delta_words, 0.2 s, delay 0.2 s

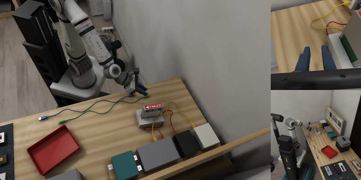R 126 820 529, 79 61 -8, 0 -12 -99, 23. Base. Camera 940, 7 84 54, 100 -9 0

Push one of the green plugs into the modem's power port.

R left 9 down 49 away 22 tipaway 6 ccw 19 tipleft 6
